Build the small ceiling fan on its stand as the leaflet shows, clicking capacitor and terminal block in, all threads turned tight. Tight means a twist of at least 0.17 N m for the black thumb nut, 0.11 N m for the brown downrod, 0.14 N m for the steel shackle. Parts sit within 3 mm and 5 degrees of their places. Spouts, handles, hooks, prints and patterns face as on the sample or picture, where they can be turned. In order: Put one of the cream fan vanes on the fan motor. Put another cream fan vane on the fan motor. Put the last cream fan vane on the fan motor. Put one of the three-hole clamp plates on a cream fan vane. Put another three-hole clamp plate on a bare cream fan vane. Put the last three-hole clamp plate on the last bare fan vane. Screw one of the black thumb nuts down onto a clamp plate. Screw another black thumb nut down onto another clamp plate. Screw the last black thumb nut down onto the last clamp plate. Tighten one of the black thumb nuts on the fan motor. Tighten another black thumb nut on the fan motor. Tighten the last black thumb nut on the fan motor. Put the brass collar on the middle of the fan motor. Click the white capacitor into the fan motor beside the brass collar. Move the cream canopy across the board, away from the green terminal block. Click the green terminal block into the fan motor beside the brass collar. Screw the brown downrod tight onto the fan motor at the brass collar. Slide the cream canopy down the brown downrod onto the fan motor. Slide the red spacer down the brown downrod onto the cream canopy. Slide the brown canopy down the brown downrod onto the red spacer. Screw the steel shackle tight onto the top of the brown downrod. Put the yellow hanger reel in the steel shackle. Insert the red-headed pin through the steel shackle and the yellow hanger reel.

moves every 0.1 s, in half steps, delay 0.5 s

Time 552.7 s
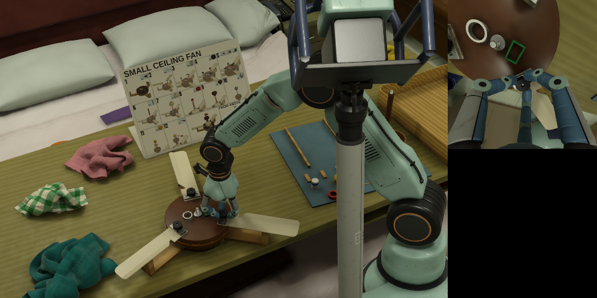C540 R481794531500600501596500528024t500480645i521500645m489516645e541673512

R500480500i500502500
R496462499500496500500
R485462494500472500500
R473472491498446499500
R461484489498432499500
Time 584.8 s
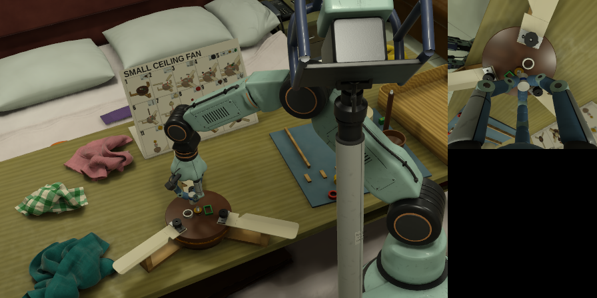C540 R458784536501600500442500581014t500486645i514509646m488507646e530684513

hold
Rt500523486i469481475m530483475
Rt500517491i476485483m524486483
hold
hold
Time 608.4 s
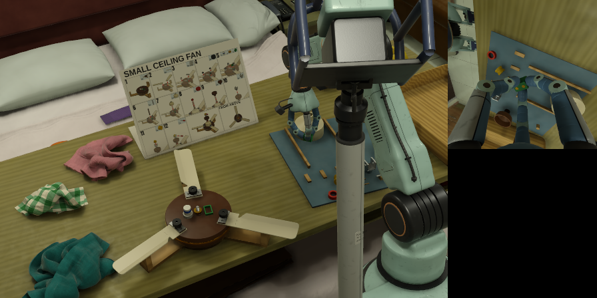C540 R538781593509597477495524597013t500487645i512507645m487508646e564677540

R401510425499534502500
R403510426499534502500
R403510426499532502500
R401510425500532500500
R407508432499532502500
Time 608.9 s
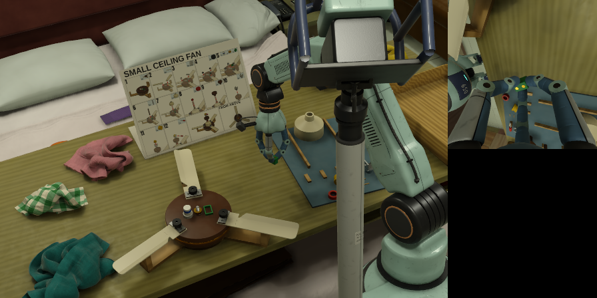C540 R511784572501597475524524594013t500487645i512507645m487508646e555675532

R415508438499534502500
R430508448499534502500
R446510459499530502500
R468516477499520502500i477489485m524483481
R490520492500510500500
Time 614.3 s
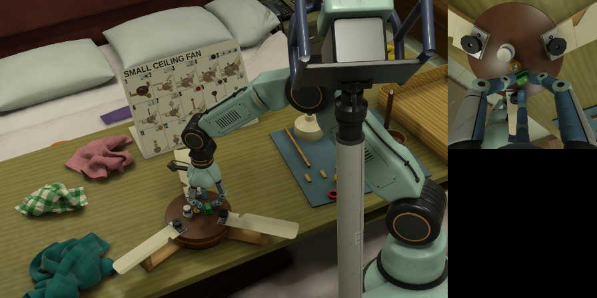C540 R469790539500600500571500571023t500481646i516510647m483509647e536679515

Rt500504501i495497500m504498500
Rt500504501i495497500m504497500
Rt500505500i495497500m505497500
Rt500506500m505497500
R500502500t500505498i494497497m505497497
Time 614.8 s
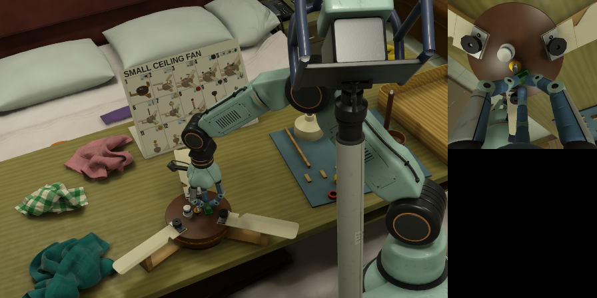C540 R469790539500600500571500571010t500487646i510506647m489507647e536679515

R502506501t500508496i490494494m510495494
R502510501t500506497i493495496m507496496
R500512500
R501514498i494496497
R501520498t500516491i481489486m519489487
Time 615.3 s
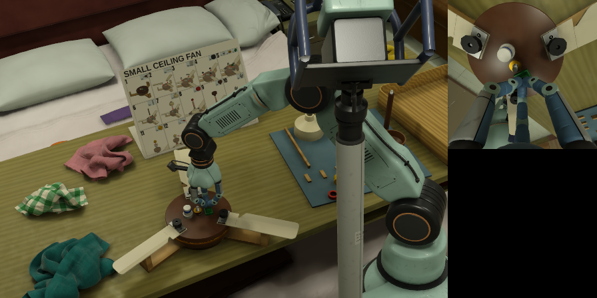C540 R469790539500600500571500571000t500492648i506504648m493504648e536679515

R501524498t500526482i469482472m531482473
R501528498t500531476i463478462m537479463
R501532498t500530477i464478463m536480464
R503534499i465478464m536480465
R503534499t500529478
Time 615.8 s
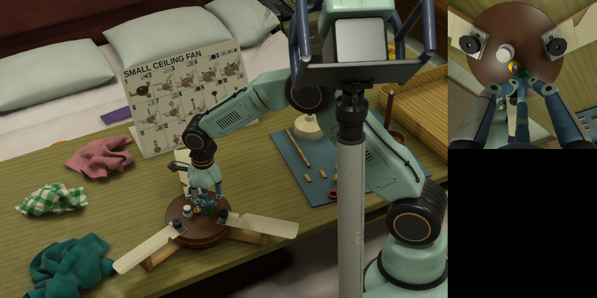C540 R469791539499600500571501571000t500493647i505503647m493504647e536679515

hold
hold
R503516499
R503500499
R501494498
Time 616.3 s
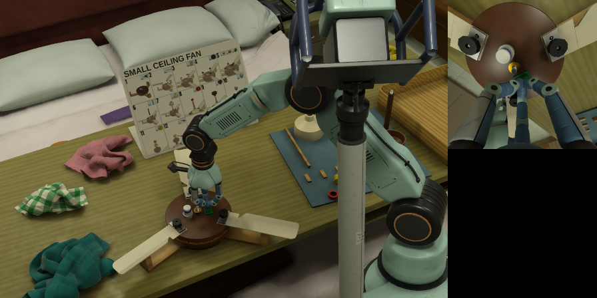C540 R469792539498600500571501571000t500495646i504504646m494503646e535679515

R501492498
hold
R500498500
hold
hold
hold
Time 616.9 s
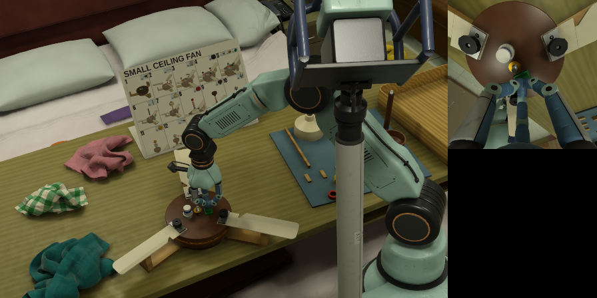C540 R469791539500600500571500571000t500495646i504504646m494503646e536679515

R500502500t500524483i469482472m530482473
R500506500t500518488i476486480m524486481
R500510500t500512492i483490488m516490488
R500512500t500505497i491495495m508495495
R500512500t500502498i497498498m503498498
R500516500t500513492i483490488m517490488
R500522500t500524483i471483474m529483474
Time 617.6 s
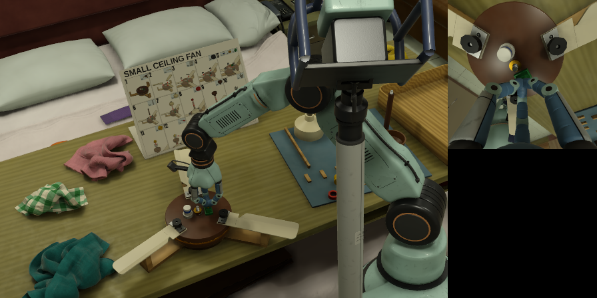C540 R469791539499600500571500571000t500495646i504504646m494503646e536679515

R500526500t500530478i465480464m535480465
R501530498m535481466
R501536498i466480465
R503540499i466479466
R503544499m535481467
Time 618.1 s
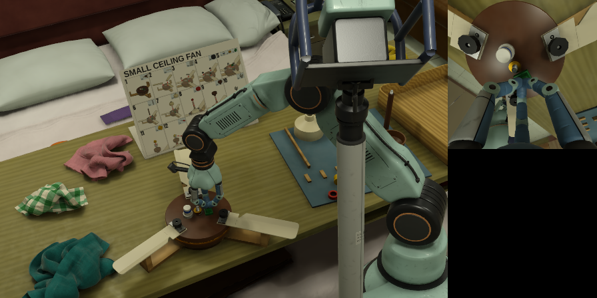C540 R469792539499600500571501571000t500493646i504503646m493502646e535679515

Rt500529480
Rm536481467
hold
R503546499
R503544499
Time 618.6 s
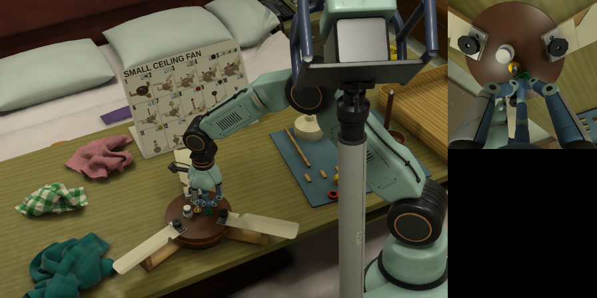C540 R469792539498600500571501571000t500494645i503503645m494502645e535679516

R503532499
R503518499
R503506499t500529479
R503494499
R503492499i465478465m536481466
R500492500m536480465
Ri465478464
hold
Rm536481465
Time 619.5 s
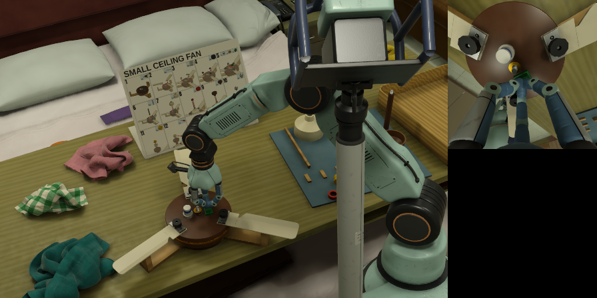C540 R469792539499600500571501571000t500495646i504504646m494502646e536679515

R500500500
hold
Rt500527481i468480468m534482469
Rt500521485i473484476m527485477
Rt500515491i480488485m520489485
Rt500509495i488492492m512493492
R500504500t500502498i497497497m504498497
R500506500t500501499i498498498m503498498
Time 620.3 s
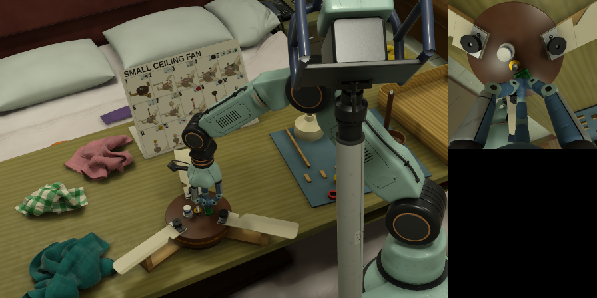C540 R470790539500600500571500571000t500494646i504504646m493502646e536679515

R500510500t500502498
R500512500
R500514500
R500518500t500514492i483490488m518491488
R500522500t500525483i471483474m530484474
R501528498t500530478i465480465m536481465
R501532498m535481467
R503536499t500529480
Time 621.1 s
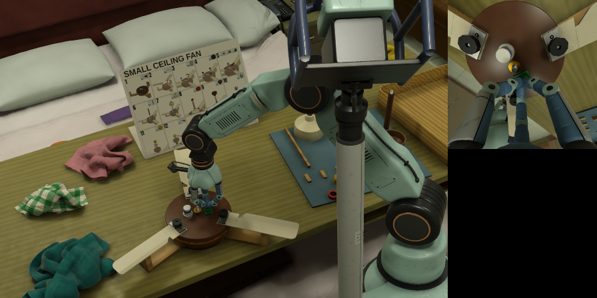C540 R469792539499600500571501571000t500491646i505504646m492502646e535679515

R503542499t500499502i501499502m502501502
R503546499
R503552499t500500502
R503558499t500501502i500498502m503501502
hold
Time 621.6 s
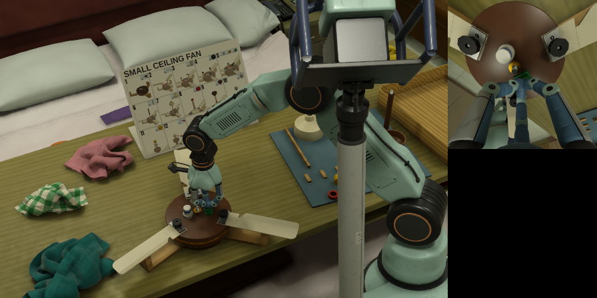C540 R469792539498600500571501571000t500494644i503504645m493501644e535679516

R502560501t500498501i502499501m500502501
Rt500510494i487490490m515493490
Rt500520486i474482477m528486478
R502554501t500526481i468479468m534482469
R504540501i468479469m534482470
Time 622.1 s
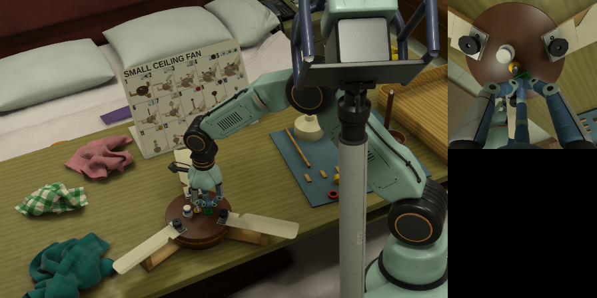C540 R469792539497600500571501571000t500495645i504505645m493502645e535679516

R504522501
R504506501
R502494501
R502490501
R500490500i469479468
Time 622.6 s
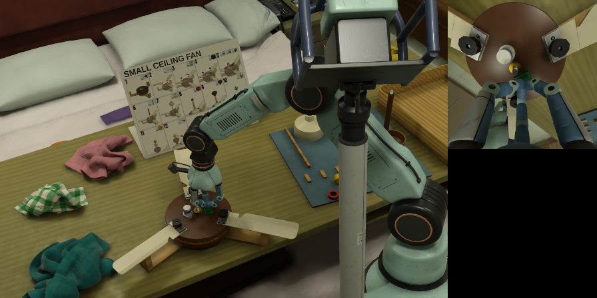C540 R469792539498600500571501571000t500495643i503505644m493502644e535680516

R500494500m534483468
hold
hold
hold
hold
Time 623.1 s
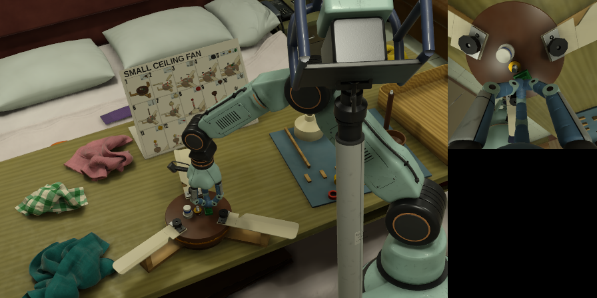C540 R469791539499600500571501571000t500495644i502504644m493501645e536679515

R502482501t500523484i473481473m531485473
R507462503500496500500t500507493i490490488m515495488
R532462522500472500500t500488501i511503500m494507500
R565472543500448500500t500481502i519507502m486512502
R588482559500438500500
R600486566501436498500t500490502i512506503
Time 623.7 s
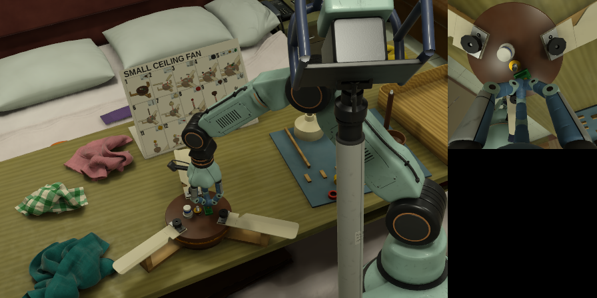C540 R470789539500600500571500571000t500495644i502504644m493501645e537678515

R602488569501434498500t500498500m496502501
R602486569501434498500i501501500
R603486570499434497500t500501500
R603488570499434497500
R603488570501434498500
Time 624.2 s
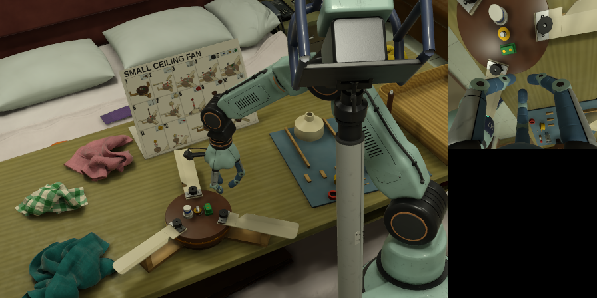C540 R487781551499600500534500594031t500476646i520510646m480512646e550670517

R602488567500436500500i499500500m501499500
R603488570500434500500
R605488570501434498500
R603488570501434498500
R603488570501434498500
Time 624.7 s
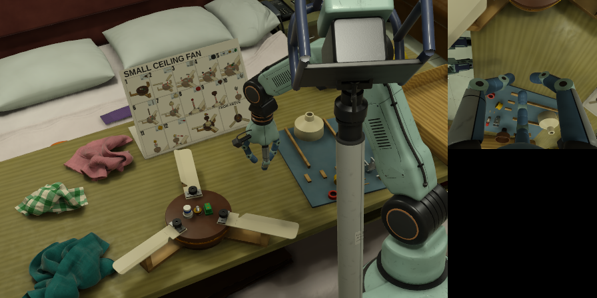C540 R515778570499600500473500596032t500477646i521511646m479512647e564665520

R603488570503434499500
R603490570503434499500
R603488570501434498500
R603488570501434498500
R605490570501432498500
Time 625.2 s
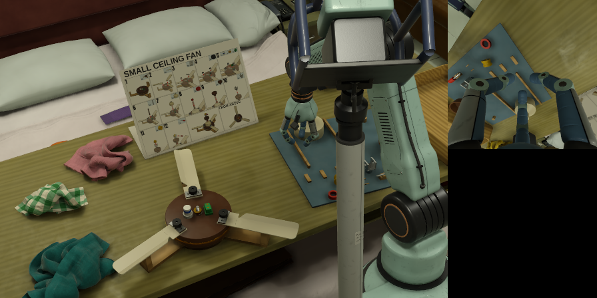C540 R543774589499600500423499564030t500477646i520511646m480512647e574664525

R602490569501434498500
R602488569501436498500
R603488570503434499500
R602490569503434499500
R600490568501436498500
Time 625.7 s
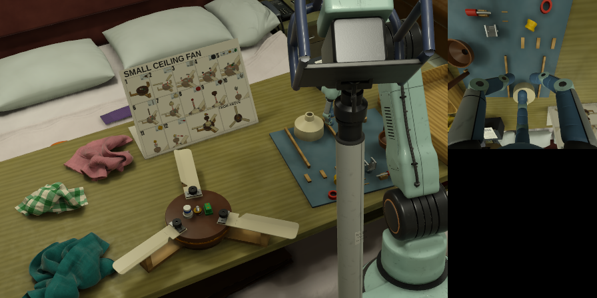C540 R571771608499600500400499507030t500477646i520511646m480512647e582667533

R597490565501434498500
R587494557502436501500
R565510541502444501500
R543526528501458498500
R520530515501476498500
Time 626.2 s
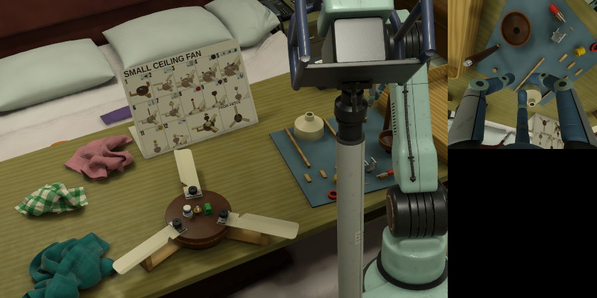C540 R598768627499600500414499449030t500477646i520511646m480512647e592677546

R505526504
R498516499
R498508499
R500504500
hold
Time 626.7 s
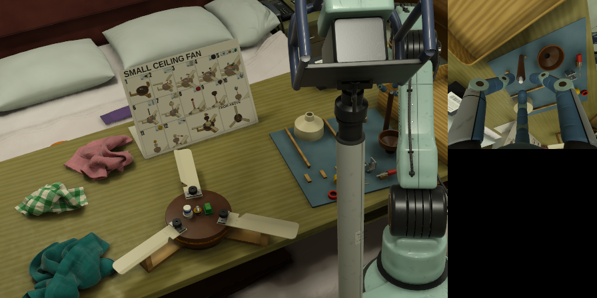C540 R614771638499600500444499417030t500477646i520511646m480512647e600687556

hold
hold
hold
R498508499
R498516499
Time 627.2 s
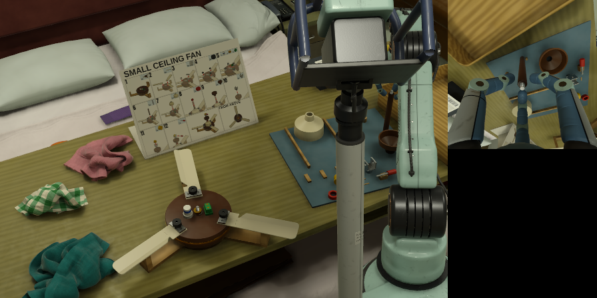C540 R614773638499600500445500417030t500477646i520511646m480512647e600687556

R498520499
R500518500
R500514500
R500510500
R500506500
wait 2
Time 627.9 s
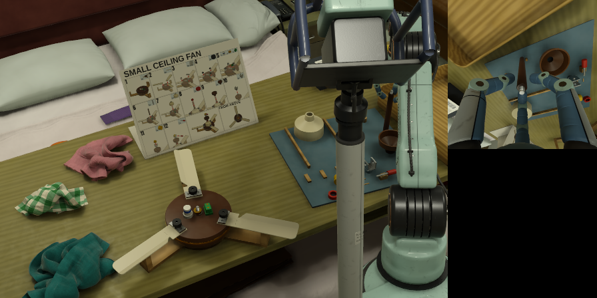C540 R613777637499600500445500417030t500477646i520511646m480512647e600688557

Rt500504500i496498500m504497500
hold
Rt500504500m504497500
Rt500504500i496498500m505497500
Rt500504500i496498500m505498500
Rt500504500m505498500
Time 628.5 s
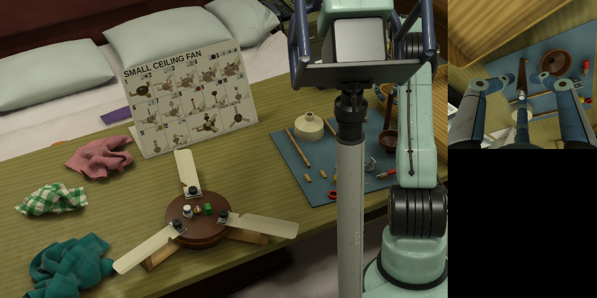C540 R613778637499600500445500417029t500477646i520511646m481511647e600689557

Rt500504500i496498500m505497499
Rt500501500i499499500m502498499
Rt500503498i495497497m506496496
Rt500507496i491495494m510494494
Rt500509496i489494494m512493494
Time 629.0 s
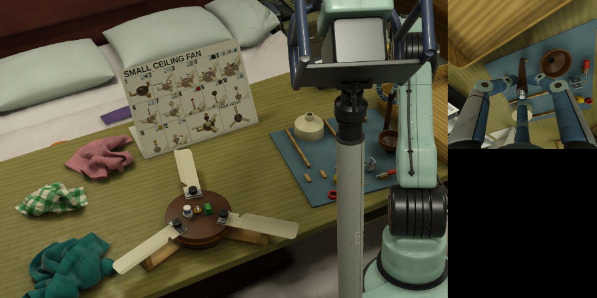C540 R613778637499600500445500417016t500483647i514508647m487508647e600688557

Rm511494494
Rt500507497i492496496m509495495
Rt500505498i494497497m507496496
hold
R500496500
R498480499m507495496
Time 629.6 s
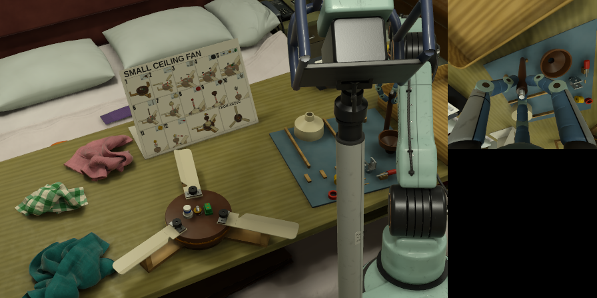C540 R613779637499600500445500417013t500485646i513507646m489507647e600689557

R491462496500496500500
R465462479500486500500
R435472459500478500500
R411478443500472500500t500507497i492495496m509494495
R399484436500472500500t500508496i491495495m510494494
R398486433500472500500i490494495
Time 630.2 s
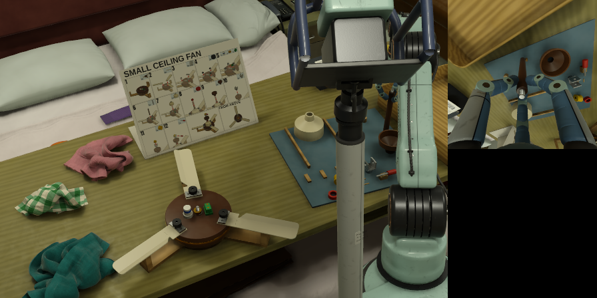C540 R613774637499600500446500416014t500484646i513507646m488507647e599687556

R398488433498472499500
R396488432497472501500
R393488433499472502500
R394486431499472502500
R396486432497472501500
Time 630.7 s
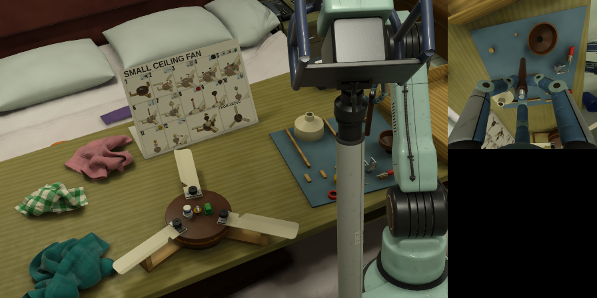C540 R590769622500600501467501405013t500485646i513507646m488507646e589673542

R395488434497472501500
R395488434499472502500
R398488433499472502500
R396488432500472500500
R395488434499472502500
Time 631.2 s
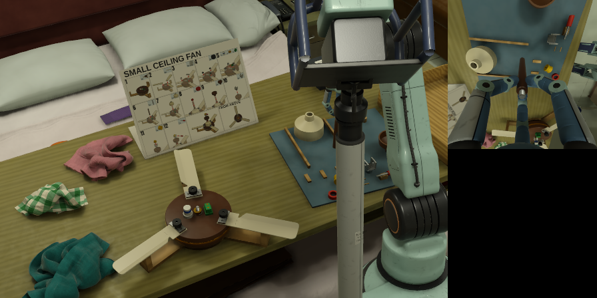C540 R562766603500600500493500400013t500485646i513507646m489507646e580665528

R395488434497472501500
R397488435497472501500
R395488434499472502500
R398488433499472502500
R396488432499472502500
